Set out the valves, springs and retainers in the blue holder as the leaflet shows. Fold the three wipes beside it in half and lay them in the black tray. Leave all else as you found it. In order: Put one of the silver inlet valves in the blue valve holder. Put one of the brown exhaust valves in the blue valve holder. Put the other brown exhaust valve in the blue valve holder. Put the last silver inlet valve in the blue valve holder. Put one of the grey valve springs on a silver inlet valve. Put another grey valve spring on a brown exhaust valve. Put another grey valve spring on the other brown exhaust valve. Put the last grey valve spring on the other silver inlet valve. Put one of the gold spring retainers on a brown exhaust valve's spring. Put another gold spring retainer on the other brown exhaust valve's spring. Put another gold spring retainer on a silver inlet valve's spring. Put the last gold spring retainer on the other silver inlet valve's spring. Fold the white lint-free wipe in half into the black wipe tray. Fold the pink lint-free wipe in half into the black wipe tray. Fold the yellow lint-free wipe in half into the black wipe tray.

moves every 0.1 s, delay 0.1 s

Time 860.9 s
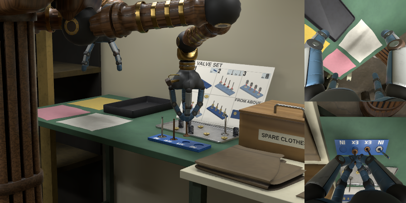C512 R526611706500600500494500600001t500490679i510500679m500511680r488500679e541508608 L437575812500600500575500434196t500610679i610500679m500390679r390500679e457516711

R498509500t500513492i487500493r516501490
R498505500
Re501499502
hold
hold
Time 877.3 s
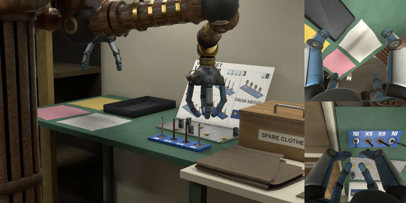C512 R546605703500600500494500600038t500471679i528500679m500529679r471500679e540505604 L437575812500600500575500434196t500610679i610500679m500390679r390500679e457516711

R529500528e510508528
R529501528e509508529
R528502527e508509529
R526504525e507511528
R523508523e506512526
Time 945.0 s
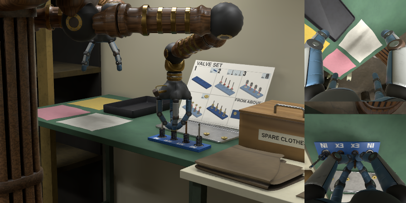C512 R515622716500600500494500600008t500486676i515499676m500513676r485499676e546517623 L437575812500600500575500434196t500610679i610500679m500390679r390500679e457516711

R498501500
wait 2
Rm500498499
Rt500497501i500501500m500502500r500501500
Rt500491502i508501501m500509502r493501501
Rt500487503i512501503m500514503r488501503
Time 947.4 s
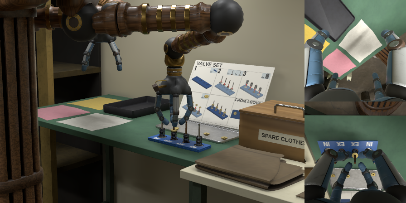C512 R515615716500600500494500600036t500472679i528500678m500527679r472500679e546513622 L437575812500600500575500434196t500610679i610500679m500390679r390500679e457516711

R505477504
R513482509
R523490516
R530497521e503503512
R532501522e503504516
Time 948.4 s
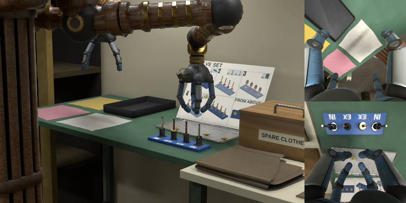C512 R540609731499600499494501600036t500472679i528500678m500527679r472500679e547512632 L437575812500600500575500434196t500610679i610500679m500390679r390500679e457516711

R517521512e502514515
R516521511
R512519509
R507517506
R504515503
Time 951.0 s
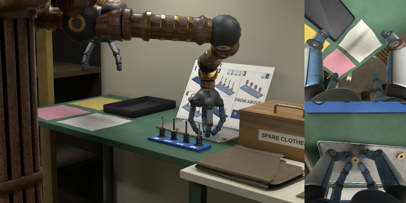C512 R550633738500600500494500600035t500472679i528500678m500527679r472500679e548526641 L437575812500600500575500434196t500610679i610500679m500390679r390500679e457516711

Rm500501500
Rt500503500i498500500m500498500r502500500
Rt500505500i496500500m500496500r504500500
Rt500505500r504500500
Rt500505500i496500500m500496500r504500500
Rt500505500i496500500m500496500r504500500
Rt500505500i496500500m500496500r504500500
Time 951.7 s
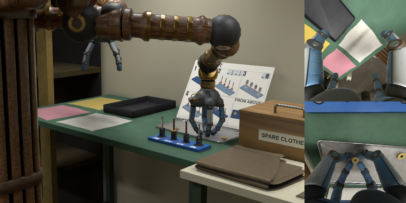C512 R550633738500600500494500600026t500478679i524500678m500523678r476500679e548526641 L437575812500600500575500434196t500610679i610500679m500390679r390500679e457516711

Rt500505500i496500500m500496500r505500500
R498501500t500499500i495500500m500501500r505500500
Ri500501500r502500500
Rt500504498i496500498m500495498r504500498
Rt500509496i492500495m500489495r508500495
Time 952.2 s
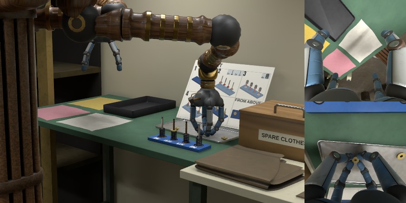C512 R550633738500600500494500600023t500480679i521500679m500522679r480500679e548526641 L437575812500600500575500434196t500610679i610500679m500390679r390500679e457516711

Ri491500495r509500495
hold
hold
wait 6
R498499500
R498497500
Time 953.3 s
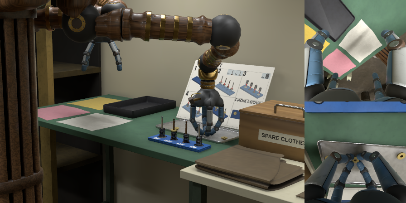C512 R550633738500600500494500600018t500482679i519500678m500520678r481500678e548526641 L437575812500600500575500434196t500610679i610500679m500390679r390500679e457516711

R498495500
R498495499t500503499i498500500m500495498r503500499
R499494499t500501500i497500499m500497499r503500498
R499492500
R499488500
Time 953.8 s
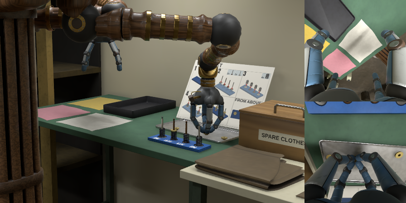C512 R550630738500600500494500600007t500487677i515500676m500514676r486500676e548524640 L437575812500600500575500434196t500610679i610500679m500390679r390500679e457516711

R499484500
R498481500e500491499
R498481500e500489500 Le500498500
R498481499e501489500
R497481498
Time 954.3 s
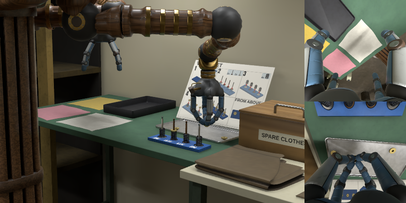C512 R550621738500600500494500600007t500487677i515500676m500514676r486500676e548519639 L437575812500600500575500434196t500610679i610500679m500390679r390500679e457515711

R495479494
R491482489
R488482484
R484482480e498489482
R483483478e497486481
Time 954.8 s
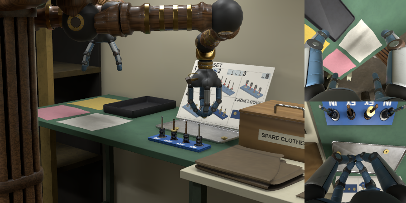C512 R546611732500600500494500600007t500487677i515500676m500514676r486500676e548514633 L437575812500600500575500434196t500610679i610500679m500390679r390500679e457515711

R483483478
R482485477
R482487476
R482493476e495493480
R482496476e495494481
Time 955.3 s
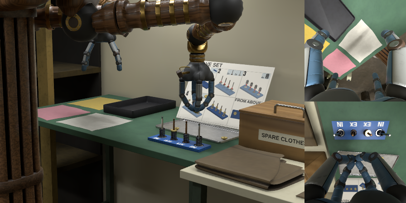C512 R536604718501600500494500600007t500487677i515500676m500514676r486500676e544505618 L437575812500600500575500434196t500610679i610500679m500390679r390500679e457515711

R482497476e495498481
R483499478e495499482
R485501481e495499485
R488502485
R492505491
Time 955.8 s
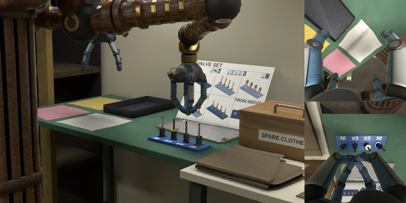C512 R528604708500600500494500600007t500487677i515500676m500514676r486500676e542504610 L437575812500600500575500434196t500610679i610500679m500390679r390500679e457515711

R495508495
R497508498
R498506500
hold
hold
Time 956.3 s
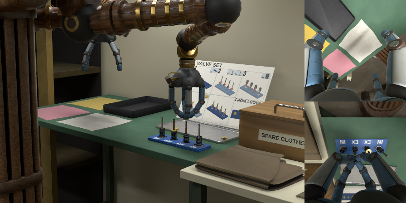C512 R526608706500600500494500600007t500487677i515500676m500514676r486500676e541506608 L437575812500600500575500434196t500610679i610500679m500390679r390500679e457515711

R499499499
hold
hold
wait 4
R498500500
R499501500
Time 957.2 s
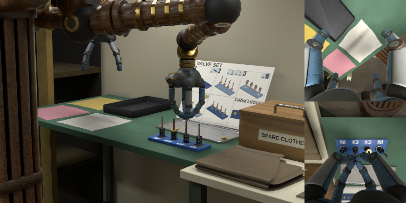C512 R527608706500600500494500600007t500487677i515500676m500514676r486500676e541507608 L437575812500600500575500434196t500610679i610500679m500390679r390500679e457515711

R499502500
R499503500
R498503500
R498502500
R499502500
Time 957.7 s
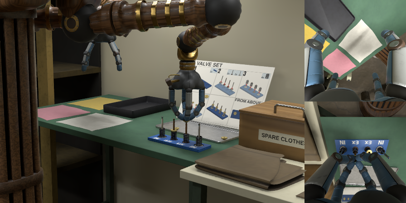C512 R527610706500600500494500600007t500487677i515500676m500514676r486500676e542508608 L437575812500600500575500434196t500610679i610500679m500390679r390500679e457515711

R499503500
R498503500
R498504500
R498506500
R498507500
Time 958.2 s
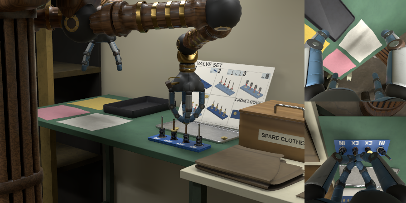C512 R527613706500600500494500600007t500487677i515500676m500514676r486500676e542510608 L437575812500600500575500434196t500610679i610500679m500390679r390500679e457515711

R499508500
R499509500e502504502
R499509500
R499509500
R498508500
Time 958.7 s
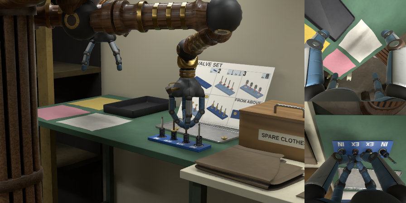C512 R527618706500600500494500600007t500487677i515500676m500514676r486500676e543513609 L437575812500600500575500434196t500610679i610500679m500390679r390500679e457515711

R499507500
R499506500
R498503500
R498502499
R498502499
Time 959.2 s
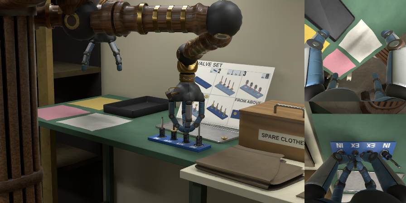C512 R527622706500600500494500600007t500487677i515500676m500514676r486500676e543515610 L437575812500600500575500434196t500610679i610500679m500390679r390500679e457515711

R499501500
R499500500
hold
hold
Rt500500499i498500498m500499499r502500499
Rt500494501i504500500m500505501r496500501
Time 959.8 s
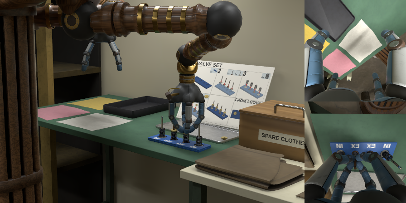C512 R527622706500600500494500600007t500487676i515500676m500514676r486500676e543516610 L437575812500600500575500434196t500610679i610500679m500390679r390500679e457515711

Rt500487502i510500502m500511502r489500502
Rt500486503i512500503m500513503r487500503
hold
hold
Rt500499500
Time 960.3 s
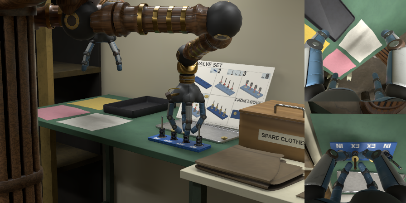C512 R527622706500600500494500600035t500472679i527500679m500527679r473500679e543516610 L437575812500600500575500434196t500610679i610500679m500390679r390500679e457515711

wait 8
R499495500t500502499i498500499m500498499r502500499
R498489500t500505498i493500497m500494497r507500497
R498482500t500502499i498500499m500498499r502500499
R498476500t500503499i496500498m500496498r505500498
R499473500t500498501i503500502m500503502r497500502
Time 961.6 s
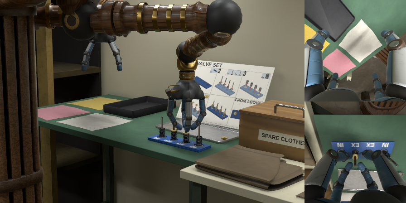C512 R527616706500600500494500600029t500475678i524500677m500524677r476500677e542512608 L437575812500600500575500434196t500610679i610500679m500390679r390500679e457515711

R499473501e499482499
R497477508m500503502
R496482518
R495490529
R495497537
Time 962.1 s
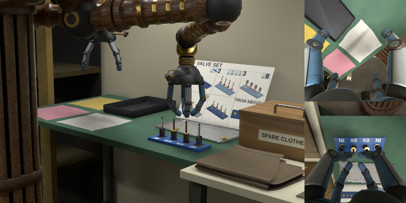C512 R526604711500600500494500600033t500474679i526500679m500526679r474500679e544505615 L437575812500600500575500434196t500610679i610500679m500390679r390500679e457514711

R494500541e509505544
R493500542
R493500540
R493503538
R494508533
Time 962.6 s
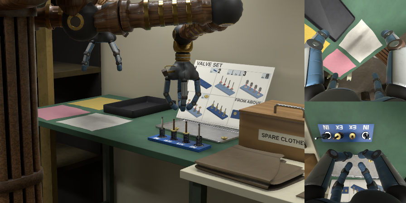C512 R524605732500600499494501600033t500474679i526500679m500526679r474500679e547508634 L437575813500600500575500434196t500610679i610500679m500390679r390500679e457515711

R495512529e501511532
R496515526e500512529
R495517524e499515527
R495518524
R495518524
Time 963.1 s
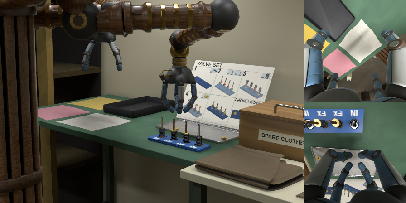C512 R522612748500600499494501600033t500474679i526500679m500526679r474500679e548514652 L437575812500600500575500434196t500610679i610500679m500390679r390500679e457515711

R496517521
R496516517
R498515512e497511515
R498515507e498509509
R498515502e499509504
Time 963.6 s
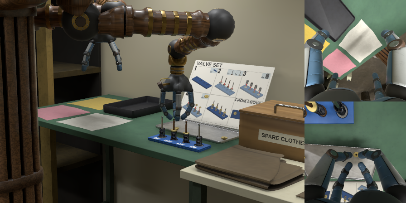C512 R520622759500600499494501600033t500474679i526500679m500526679r474500679e547522663 L437575812500600500575500434196t500610679i610500679m500390679r390500679e457515711

R498515501
R499512500
R499509500
R498504500
R498500500
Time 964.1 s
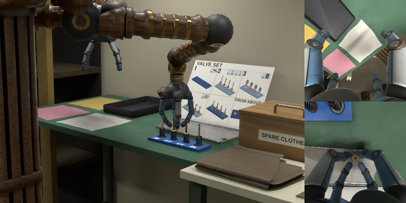C512 R520631760500600499494501600033t500474679i526500679m500526679r474500679e546527665 L437575812500600500575500434196t500610679i610500679m500390679r390500679e457515711

hold
hold
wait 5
R499500500
R499502500
R498503500
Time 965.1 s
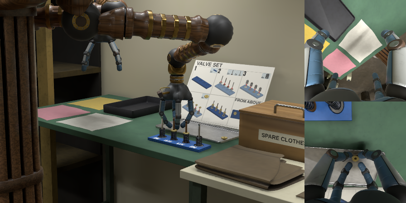C512 R520631760500600500494500600033t500474679i526500679m500526679r474500679e546527665 L437575812500600500575500434196t500610679i610500679m500390679r390500679e457515711

R498502500
R499502500
R499502500
R498502500
R498502500
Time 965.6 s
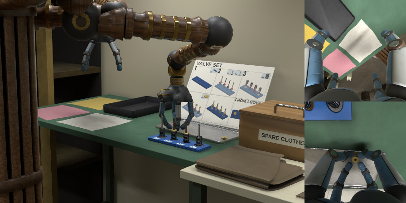C512 R520633760500600500494500600033t500474679i526500679m500526679r474500679e546528665 L437575812500600500575500434196t500610679i610500679m500390679r390500679e457515711

hold
Ri501500500
Rr500501500
hold
Rt500502500i498500500m500498500r503501500
Rt500504500i496500500m500496500r505500500
Rt500504500m500496500
Rt500504500i496500500m500496500r505500500
Rt500504500i496500500m500496500r505500500
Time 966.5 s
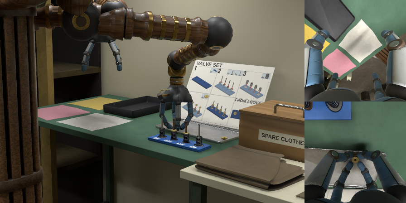C512 R520633760500600500494500600025t500478679i522500679m500523679r479500679e546528665 L437575812500600500575500434196t500610679i610500679m500390679r390500679e457515711

Rt500504500i496500500m500496500r505500500
Rt500500501i501500500m500495500r499500500
Rt500502499i497500498m500497498r504500498
Rt500505497i492500496m500493496r508500496
Rt500507496i490500495m500492495r510500495
Rt500506497i491500496
hold
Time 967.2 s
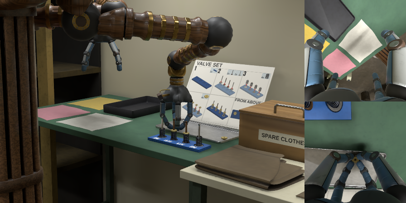C512 R520633760500600500494500600018t500481678i520500678m500519678r482500679e546528665 L437575812500600500575500434196t500610679i610500679m500390679r390500679e457515711

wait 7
R499499499
R499497499
R498496500t500504498i494500497m500494497r507500497
R498496500m500497499r504500498
R499494500t500501499i496500498m500497498r504500498
R499492500
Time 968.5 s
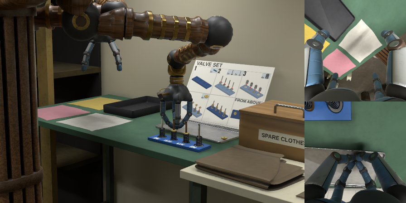C512 R520632760500600500494500600010t500485676i516500676m500514676r486500676e546528665 L437575812500600500575500434196t500610679i610500679m500390679r390500679e457515711

R499489499e500492502
R499485499
R498482500m500498499
R498482500
R499481499
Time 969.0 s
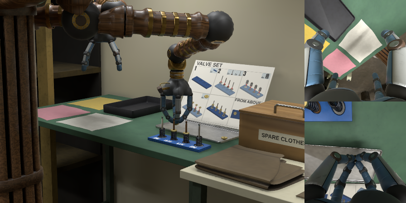C512 R520624760500600500494500600008t500486676i516499676m500513675r486499676e547522664 L437575812500600500575500434196t500610679i610500679m500390679r390500679e457515711

R498480498
R496481494
R494482490e502489492
R492482485e502487488 Le500501503
R489482480e502490485
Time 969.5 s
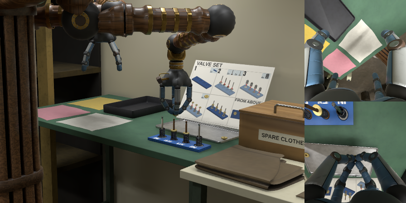C512 R519615757500600500494500600008t500486676i516499676m500513675r486499676e547517661 L437575812500600500575500434196t500610679i610500679m500390679r390500679e457514711

R488482477e502490482
R488482476e501488483
R487485475e501491481
R487488475e501493480
R487492474e500495482
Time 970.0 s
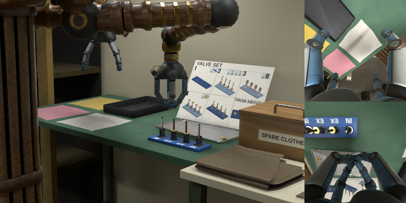C512 R512605743500600500494500600008t500486676i516499676m500513675r486499676e548509648 L437575812500600500575500434196t500610679i610500679m500390679r390500679e457514711

R487495474e500496482
R487497474e500499481
R488499476e500499481
R489501480e500500485
R491502484
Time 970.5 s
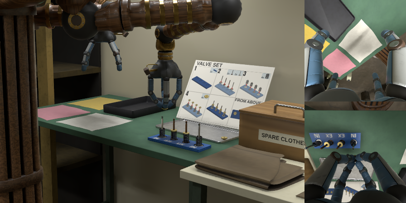C512 R506603729500600500494500600008t500486676i516499676m500513675r486499676e548507637 L437575812500600500575500434196t500610679i610500679m500390679r390500679e457515711

R494505490
R496509495
R498508498
R498506500
hold
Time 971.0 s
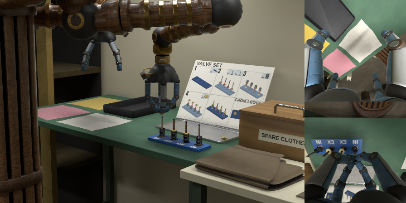C512 R504607726500600500494500600008t500486676i516499676m500513675r486499676e548509636 L437575812500600500575500434196t500610679i610500679m500390679r390500679e457514711

hold
hold
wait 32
R499500500
R500500500
hold
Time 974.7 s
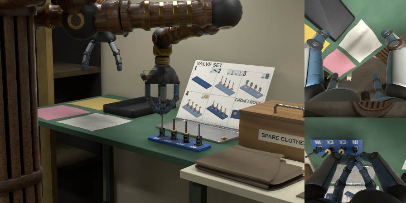C512 R504608726500600500494500600008t500486676i516499676m500513675r486499676e548510636 L437575812500600500575500434196t500610679i610500679m500390679r390500679e457514711

R500499501
hold
R498500500
hold
hold
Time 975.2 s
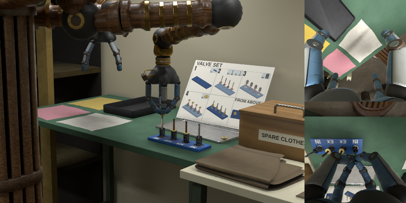C512 R504608726500600500494500600008t500486676i516499676m500513675r486499676e548510636 L437575812500600500575500434196t500610679i610500679m500390679r390500679e457514711

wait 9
R499500500
R499501500
R498502500
R498502500
R499502500
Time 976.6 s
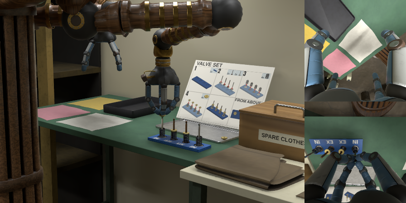C512 R504609726500600500494500600008t500486676i516499676m500513675r486499676e548511636 L437575812500600500575500434196t500610679i610500679m500390679r390500679e457514711

R499503500
R498503500
R498502500
R499502499
R499503499
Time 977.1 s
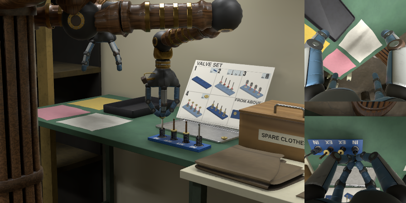C512 R504611726500600500494500600008t500486676i516499676m500513675r486499676e548512636 L437575812500600500575500434196t500610679i610500679m500390679r390500679e457514711

R499505500
R498508500e501504501
R498509500e501504501
R499509500
R499509500
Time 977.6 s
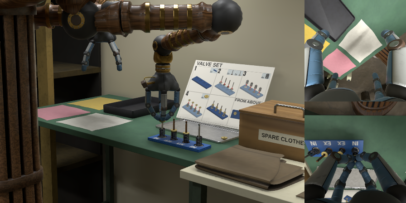C512 R504616726500600500494500600008t500486676i516499676m500513675r486499676e548515637 L437575812500600500575500434196t500610679i610500679m500390679r390500679e457514711

R499508500
R498508500
R498507500
R499505500
R499504499
